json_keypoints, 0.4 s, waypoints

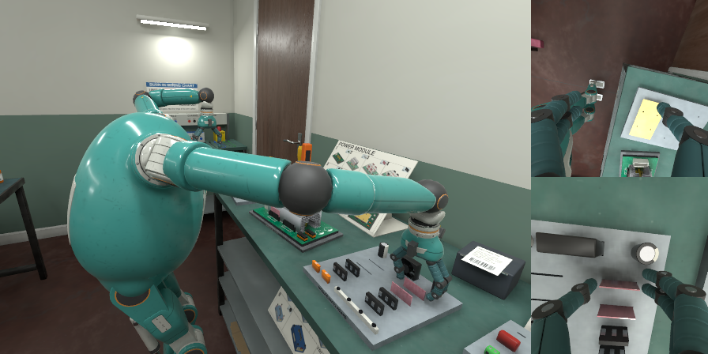R 551 -539 44, 13 -1 -99, 14 -99 3, 62, tips 0 -40 146, 12 39 147, -12 39 147. L 267 403 219, -1 0 -100, 99 15 -1, 105, tips 0 62 145, 12 -61 147, -12 -61 147. Base. Camera -19 -864 482, 41 86 -31, 91 -42 2
{"right": {"points": [535.0, -538.0, 163.0, 545.6, -498.4, 43.0, 556.7, -579.9, 45.2], "thumb": [0.0, -40.1, 145.8], "index": [11.5, 39.3, 147.1], "middle": [-11.5, 39.1, 146.5]}, "left": {"points": [268.1, 402.9, 339.5, 328.7, 412.5, 218.9, 205.0, 393.4, 220.1], "thumb": [0.0, 61.7, 145.4], "index": [11.5, -60.6, 146.6], "middle": [-11.5, -60.6, 146.7]}, "base": [0.0, 0.0, 0.000]}

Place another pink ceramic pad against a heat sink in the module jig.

{"right": {"points": [534.8, -538.1, 163.0, 546.3, -503.4, 43.2, 556.0, -574.9, 45.1], "thumb": [0.0, -35.1, 145.8], "index": [11.5, 34.3, 147.1], "middle": [-11.5, 34.2, 146.5]}, "left": {"points": [268.0, 402.8, 339.5, 328.9, 412.5, 218.9, 204.7, 393.3, 220.2], "thumb": [0.0, 61.2, 145.0], "index": [11.5, -61.0, 146.5], "middle": [-11.5, -61.0, 146.7]}}
